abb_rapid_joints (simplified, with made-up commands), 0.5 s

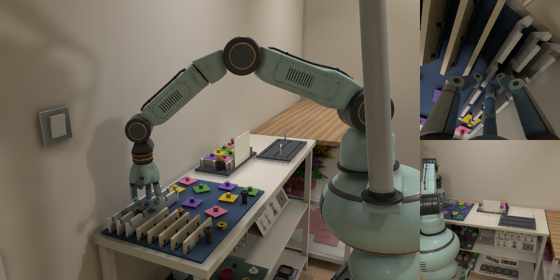R joints -28 53 69 -5 52 31, 536 299 52, 0 -1 -100, 100 1 0, 2, tips 0 -14 146, 4 4 145, -7 4 145. Torso joints 286. Base. Camera -109 1051 537, 47 -84 -28, -88 -48 -4
MoveAbsJ [-28.3,53.1,69.4,-4.7,51.7,30.7], v10, fine, tool0;
g_MoveTo 2.4;
Set_thumb [0.0,-14.3,146.2];
Set_index [3.9,3.9,145.4];
Set_middle [-6.5,4.0,145.0];
Set_torso [286.3];
Set_base [0.0,0.0,0.0];

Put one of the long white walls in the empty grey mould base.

MoveAbsJ [-28.4,51.6,69.6,-4.6,52.9,30.6], v40, fine, tool0;
g_MoveTo 34.6;
Set_thumb [0.0,14.9,126.6];
Set_index [-27.7,-15.7,113.0];
Set_middle [25.6,-14.6,113.4];
